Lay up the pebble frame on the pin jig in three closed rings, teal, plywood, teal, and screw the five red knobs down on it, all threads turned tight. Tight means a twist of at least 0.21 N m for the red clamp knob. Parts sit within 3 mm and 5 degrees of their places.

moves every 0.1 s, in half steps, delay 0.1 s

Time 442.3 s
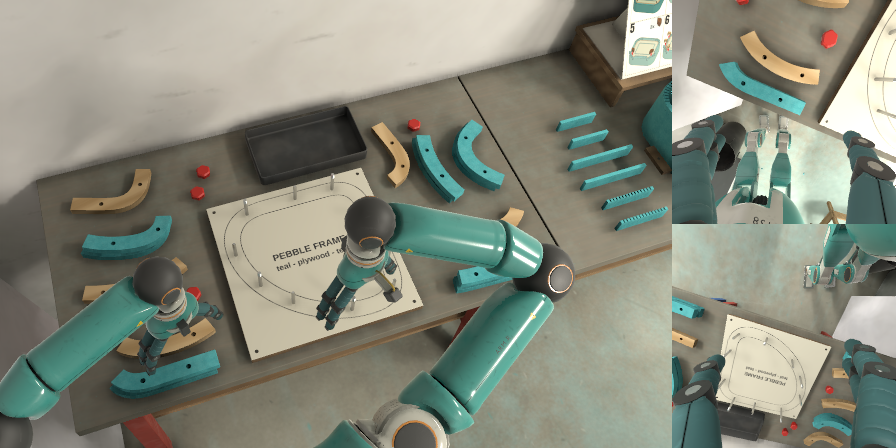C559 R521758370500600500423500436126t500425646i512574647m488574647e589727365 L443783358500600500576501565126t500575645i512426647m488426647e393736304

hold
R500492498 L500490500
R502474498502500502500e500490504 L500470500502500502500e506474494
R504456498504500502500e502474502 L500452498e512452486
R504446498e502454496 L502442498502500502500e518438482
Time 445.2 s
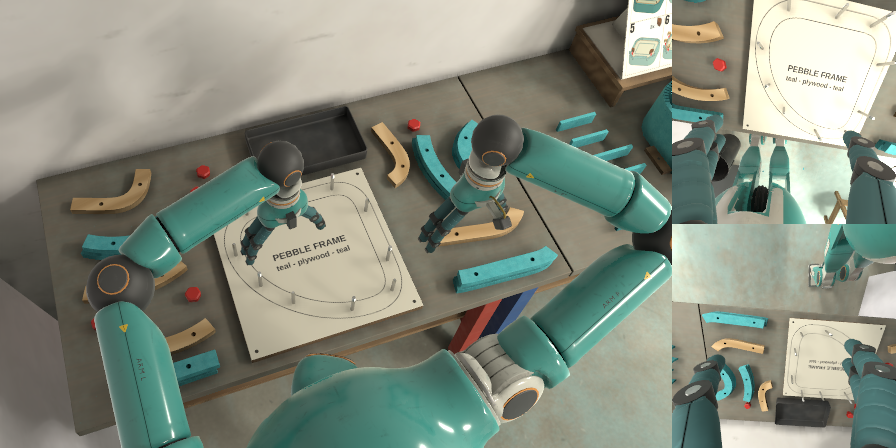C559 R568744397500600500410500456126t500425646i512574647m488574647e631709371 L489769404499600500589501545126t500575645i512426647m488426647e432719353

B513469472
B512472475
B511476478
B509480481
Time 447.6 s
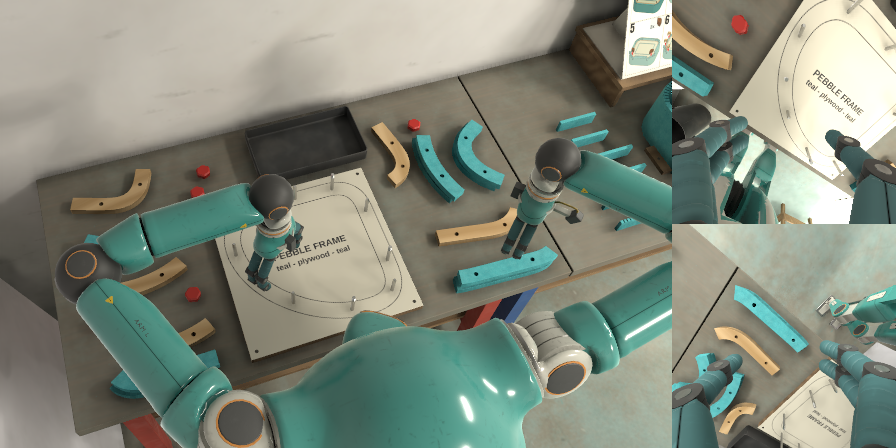C559 R601779412500600500459500409082t500446645i512545646m488545646e662721370 L481783394500600501554499584083t500554646i512454647m488454647e417725361

R518590516500438500500t500509500i500489500m500489500e498492502 L408538429498452500500t500491500i500512500m500512500e429500398
R518590516500440500500t500509500i500495500m500495500e492478508 L408538429498452500500t500491500i500505500m500505500
R516584514502444500500t500509500i500496500m500496500e481464520 L408540429498452500500t500491500i500505500m500505500
R512576512502448500500t500510500e467448531 L408544429498452500500t500491500i500503500m500503500
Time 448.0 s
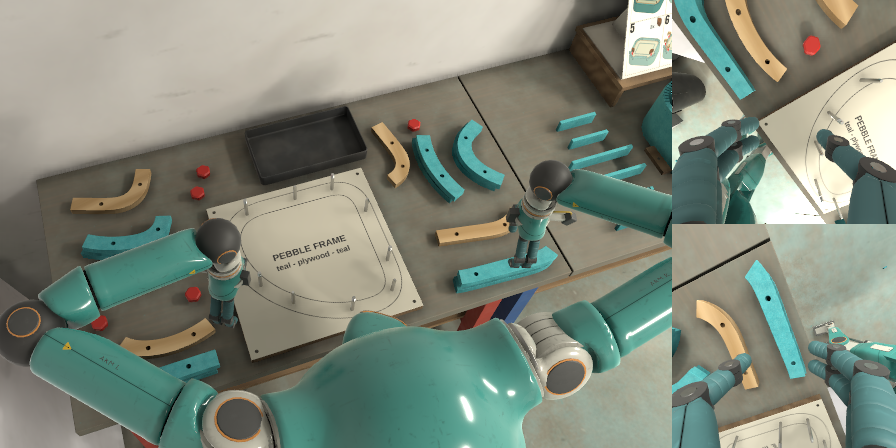C559 R605800416500600499504499400061t500457646i512534647m488534647e661720371 L460792378500600501520499598062t500544646i512465647m488465647e401726338

R508556510502464500500t500502500i500497500m500497500e461444533 L408544431500452500500t500500499i500502499m500502499
R506540506500480500500t500509498i500490498m500490498 L410550432498454500500t500494499i500507499m500507499
R500518504500490502500t500502500i500499500m500499500 L418548436498456502500t500496500i500501500m500501500
R500506502t500511499i500494499m500494499 L426550442500458502500t500495500
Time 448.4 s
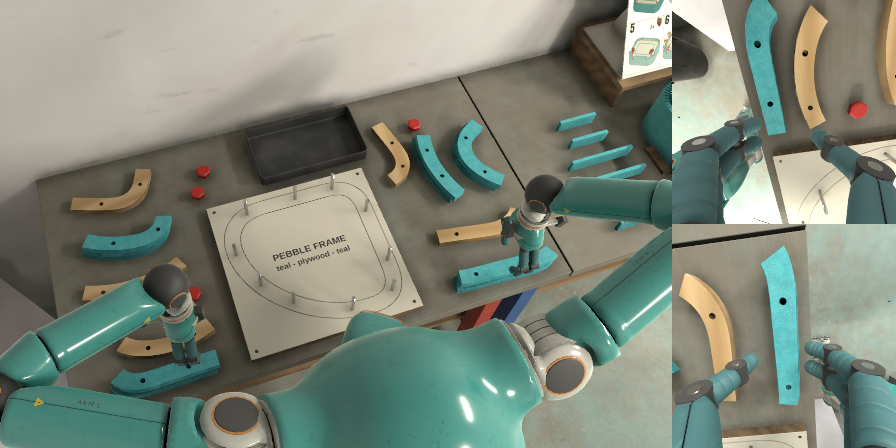C559 R607810417500600500527500404050t500463645i512530646m488530646e653709377 L442801365501600500488500599054t500539645i512468646m488468646e394724311

Rt500501501i500504501m500504501 L445542458500472500500t500495500i500502500m500502500
L465530473500486500500t500498500i500499500m500499500
L484516488
L496504498
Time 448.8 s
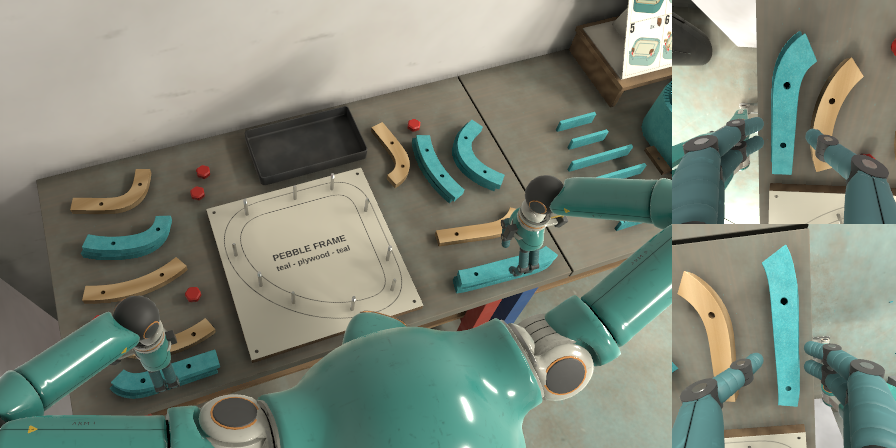C559 R607811417500600500528500404046t500468645i512531647m488531647e652708378 L430810354500600500466500594046t500533646i512470647m488470647e395721297

hold
hold
R498518496
R496536492500502500500
R496538494
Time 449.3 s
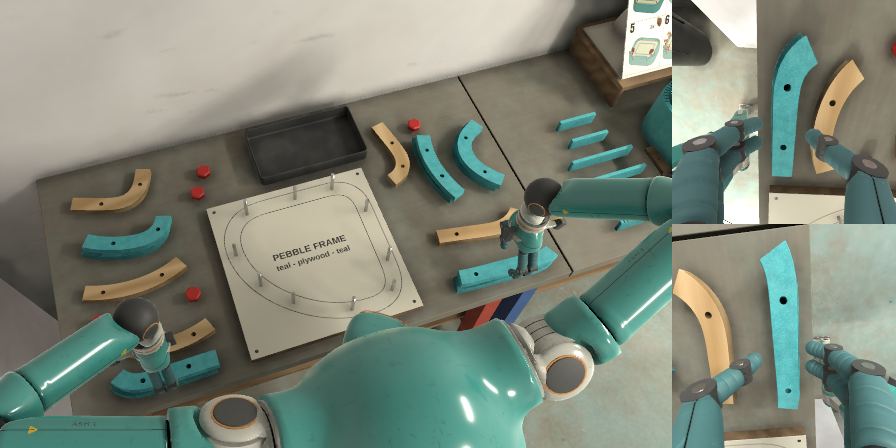C559 R607814417500600500528500404047t500467646i512532647m488532647e650707379 L430810354500600500466500594047t500533646i512469647m488469647e395721296

R496534498
R498528498 L500500500
R500522500
R500514502
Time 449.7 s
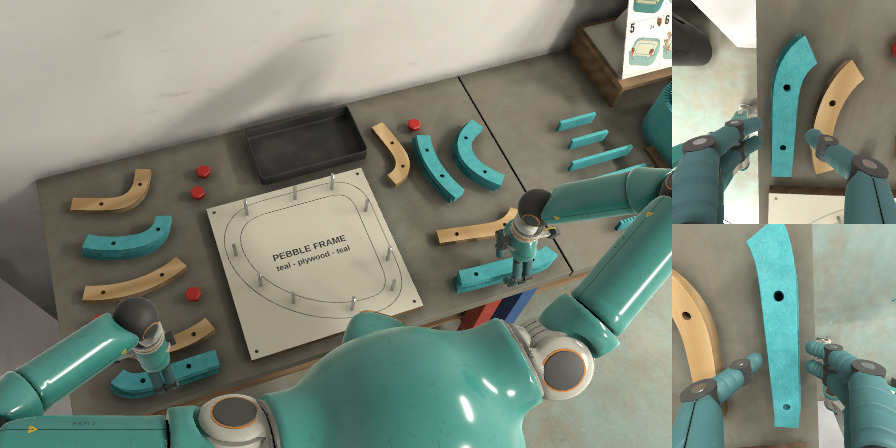C559 R606821416500600500527500404047t500467646i512532647m488532647e643704386 L430810355500600500466500594047t500533646i512469647m488469647e395721296

hold
hold
hold
Rt500504500i500496500m500496500
Rt500505500i500495500m500495500
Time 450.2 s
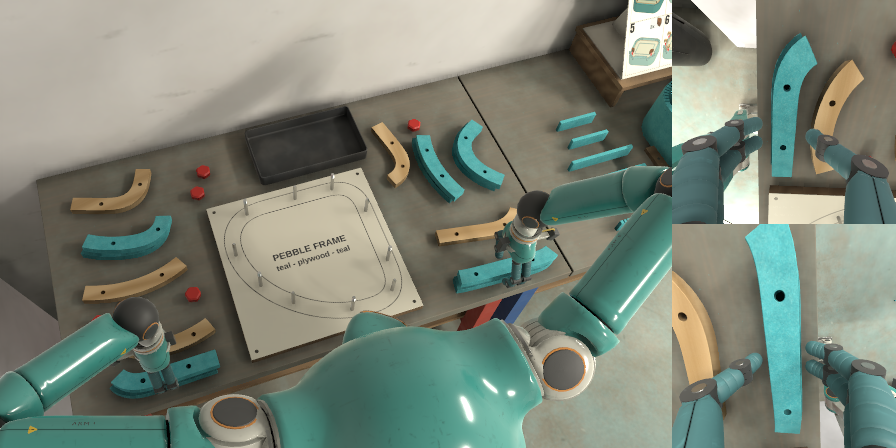C559 R607822416500600500527500404047t500467646i512532647m488532647e641704388 L430810355500600500466500594047t500533646i512469647m488469647e395721296

Rt500505500i500495500m500495500
Rt500505500i500495500m500495500
Rt500505500i500495500m500495500
Rt500505500i500495500m500495500
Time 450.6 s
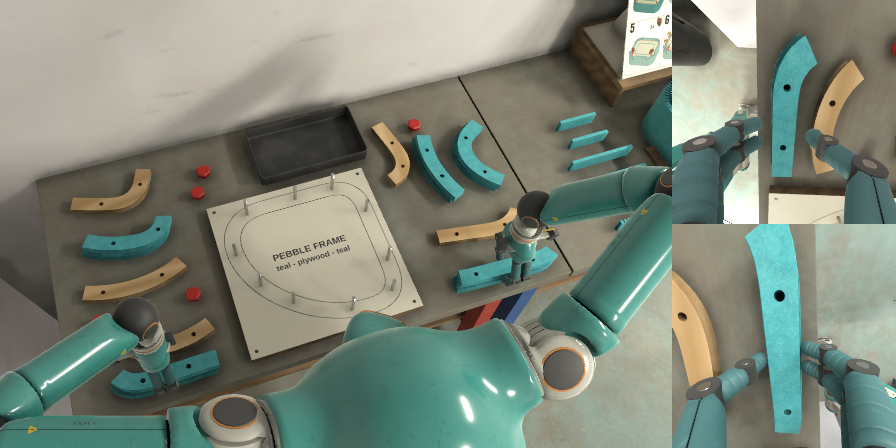C559 R607822416500600500527500404035t500474646i512525647m488525647e641704388 L430810355500600500466500594047t500533646i512469647m488469647e395721296

Rt500505500i500495500m500495500
Rt500503499i500498499m500498499
Rt500508497i500495498m500495498
R500500500t500513495i500491497m500491497
R500496500t500514495i500490497m500490497
R500474500i500489497m500489497
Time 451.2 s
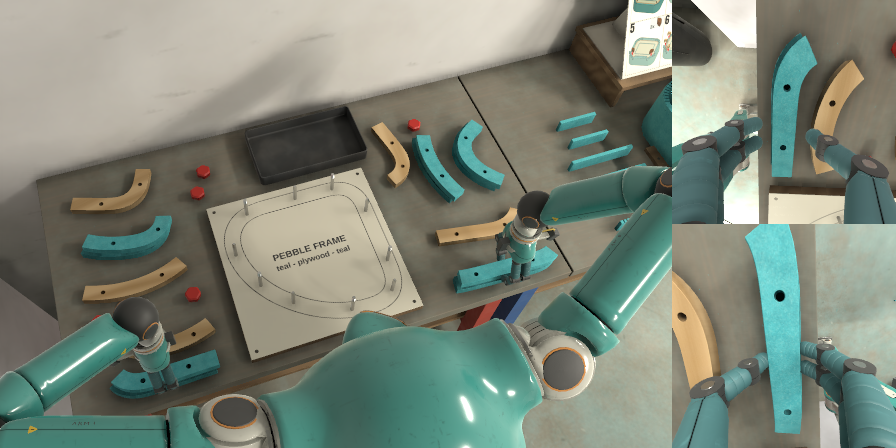C559 R607822416500600500527500404030t500477645i512523646m488523646e641704388 L430810355500600500466500594047t500533646i512469647m488469647e395721296

R502448500
R502424500e582546428
R502414498e592590422
R502428498e561582448
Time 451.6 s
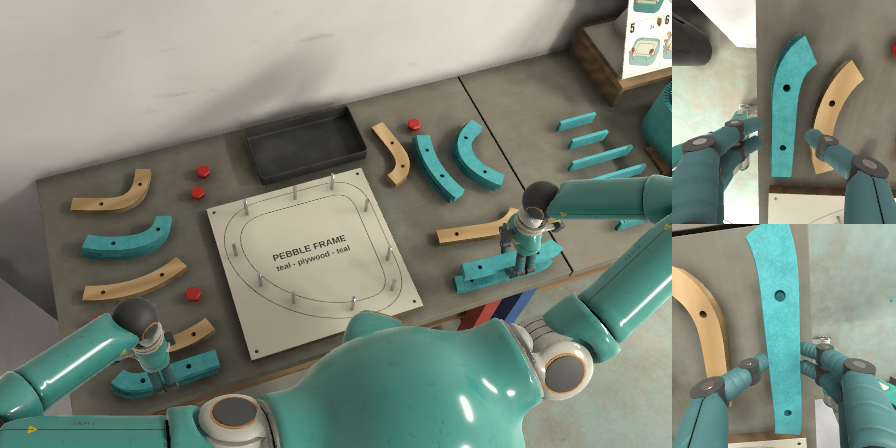C559 R606812416500600500527500404029t500477645i512523646m488523646e652708378 L429810355500600500466500594047t500533646i512469647m488469647e395721296

R500452498
R500474500
hold
hold
